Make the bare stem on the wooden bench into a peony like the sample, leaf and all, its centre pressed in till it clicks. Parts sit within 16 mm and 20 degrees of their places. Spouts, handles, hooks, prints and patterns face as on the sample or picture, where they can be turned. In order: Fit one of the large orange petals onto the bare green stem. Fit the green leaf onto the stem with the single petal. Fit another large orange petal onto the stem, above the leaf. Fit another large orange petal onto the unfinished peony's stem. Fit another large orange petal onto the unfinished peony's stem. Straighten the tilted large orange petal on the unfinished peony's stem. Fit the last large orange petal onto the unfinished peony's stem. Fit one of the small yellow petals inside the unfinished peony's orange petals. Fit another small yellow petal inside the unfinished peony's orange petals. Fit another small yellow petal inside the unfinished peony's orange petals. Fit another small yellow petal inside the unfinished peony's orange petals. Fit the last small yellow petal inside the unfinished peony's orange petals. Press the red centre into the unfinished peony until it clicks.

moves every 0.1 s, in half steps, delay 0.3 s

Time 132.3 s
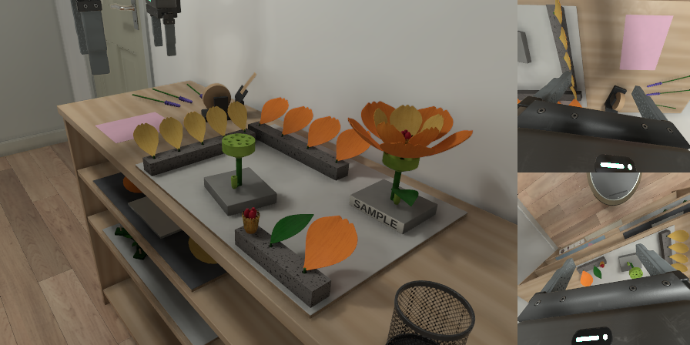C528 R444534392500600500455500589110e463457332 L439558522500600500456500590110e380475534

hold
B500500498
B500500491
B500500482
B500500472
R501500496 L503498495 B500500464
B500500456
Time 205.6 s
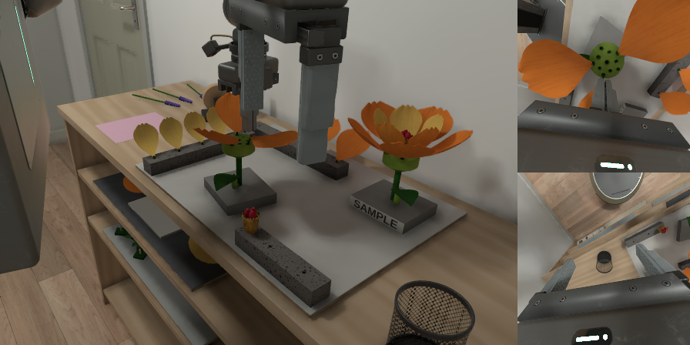C528 R502534334500600500462500593110e510455271 L494579441500600500570500571000e457487484

L495502504
L494502506
L496500506
L496500506
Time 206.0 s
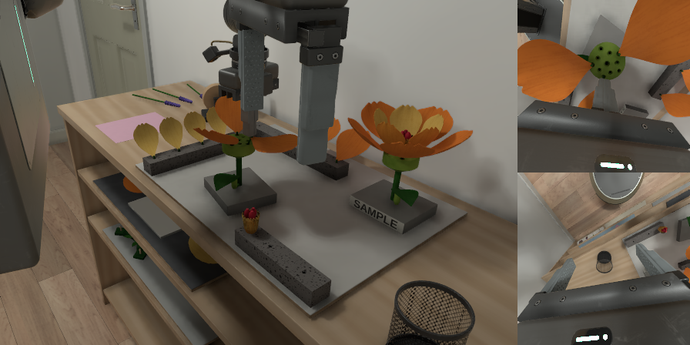C528 R503534334500600500462500593110e510455271 L494580441500600500570500571000e457488484

L495498504
L495502504
L495506504
L497512503
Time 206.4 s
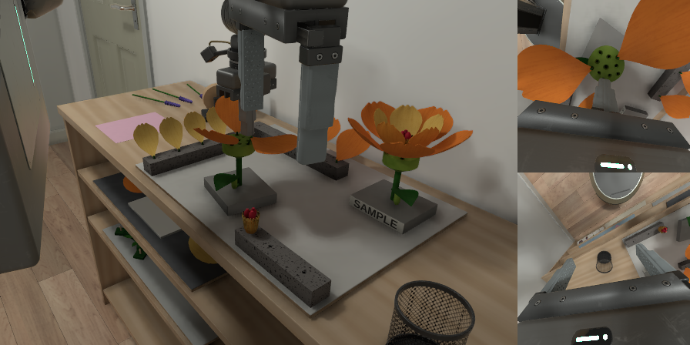C528 R503534334500600500462500593110e510455271 L493580442500600500570500571000e456488485

L498516501
L500516500
L500512500
L500508500
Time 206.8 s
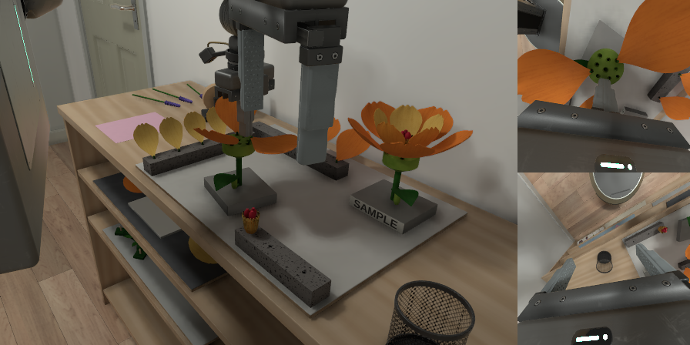C528 R502534334500600500462500593110e510455271 L492582443500600500570500571000e456489486

L500508500
L500508500
L499504498
L501484497
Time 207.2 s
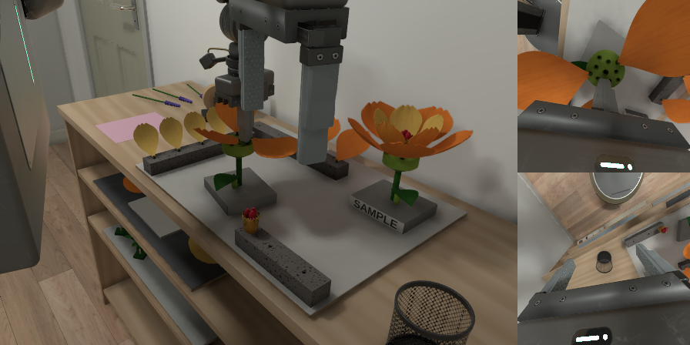C528 R503534334500600500462500593110e510455271 L492584443500600500570500571000e456490486

L501462497e489464493
L502446499e485456492
L497446499
L497464499
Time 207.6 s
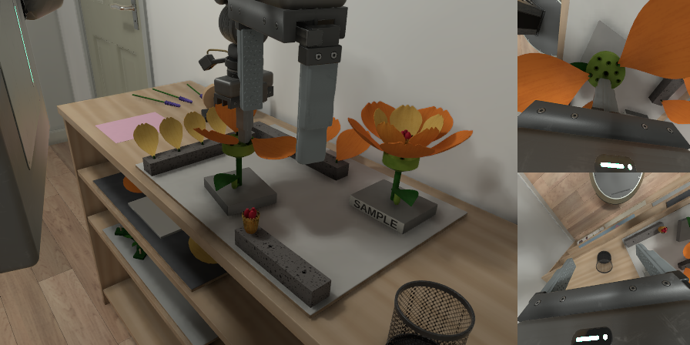C528 R503534335500600500462500593110e509455271 L492583443500600500570500571000e455488486

hold
hold
hold
hold
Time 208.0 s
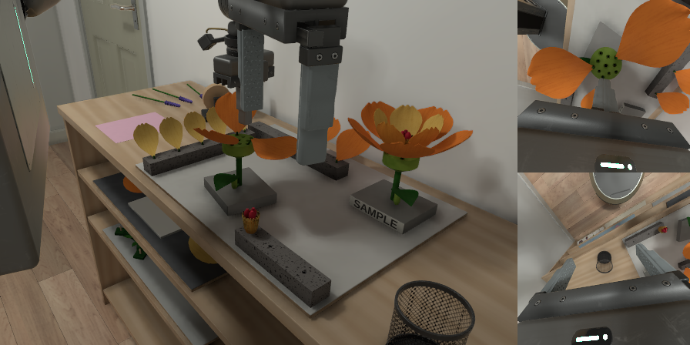C528 R502534334500600500462500593110e509455271 L492574443500600500570500571000e453483485

L502514499
L504526499
L504532499
L504528501
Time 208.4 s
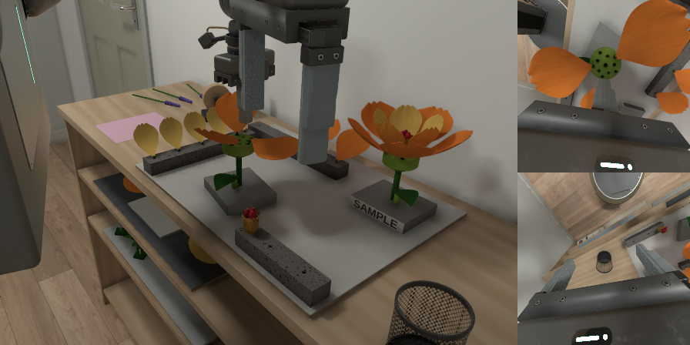C528 R503534334500600500462500593110e509455271 L492575443500600500570500571000e454484485

L501522502
L497516503
L494512502
L496512501
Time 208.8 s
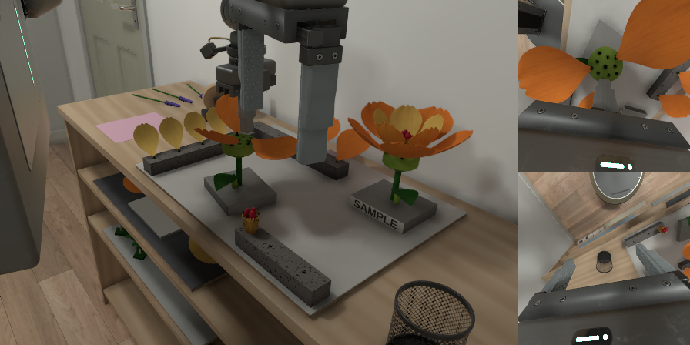C528 R503534334500600500462500593110e509455271 L493580443500600500570500571000e456488485

L498512501
L500512500
L500510500
L500506500
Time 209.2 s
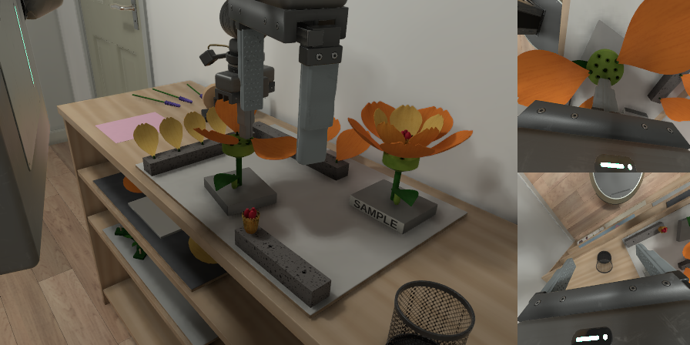C528 R502534334500600500462500593110e509455271 L492583443500600500570500571000e456489486

L500506500
L501508497
hold
hold
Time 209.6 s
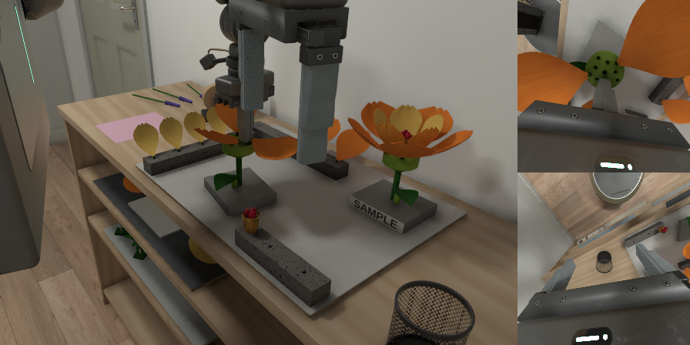C528 R502534334500600500462500593110e509455271 L492585443500600500570500571000e456490486

hold
L503482497
L501458497500500500500
L502444499
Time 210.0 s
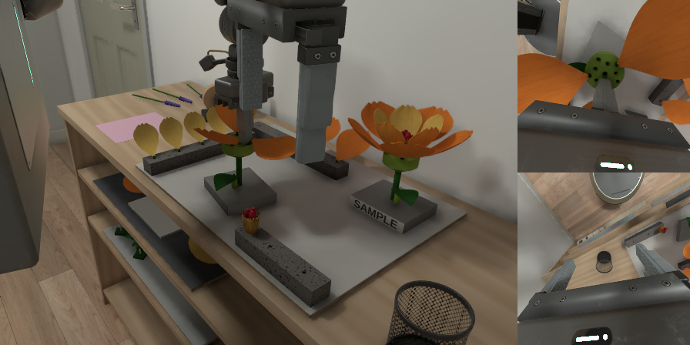C528 R502534334500600500462500593110e509456271 L492585444500600500570500571000e456491486

L497448499
L498466501
hold
hold
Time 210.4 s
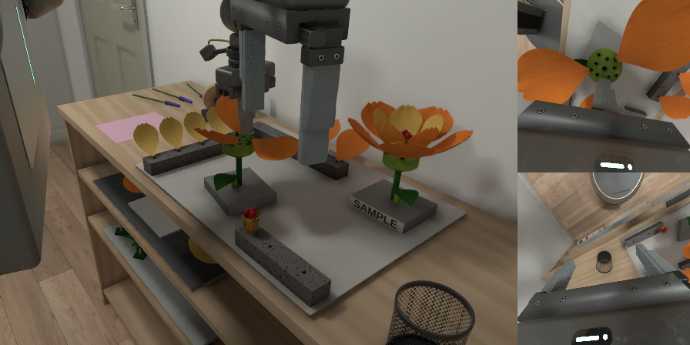C528 R503534334500600500462500593110e509456271 L492577443500600500570500571000e454485486

L502500499
hold
L499492498500500500540
L498478501500500500540e494478494
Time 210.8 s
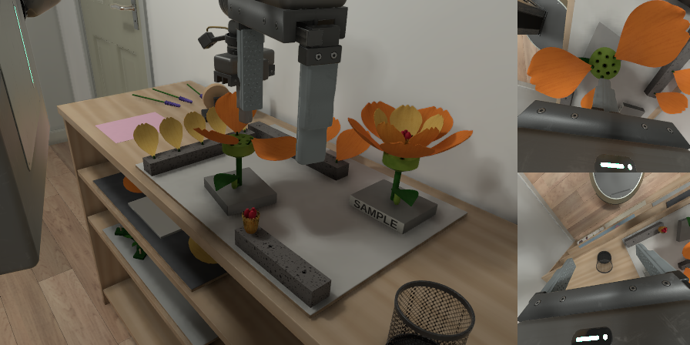C528 R503534334500600500462500593110e509455271 L492575443500600500570500571000e453484486

L508470510500498500540e490474495
L522472527502494499540
L537492547502478499540
L552518567505452496540
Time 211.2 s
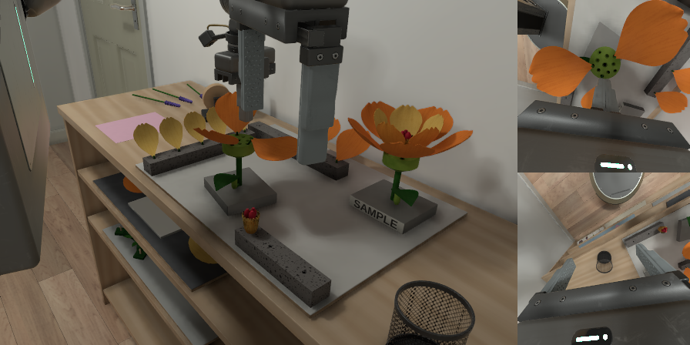C528 R503534334500600500462500593110e509455271 L492572443500600500570500571013e452481485

L560538577506430492540
L560544577507418489530
L557544576508414487500
L556542572508412487500e520536497
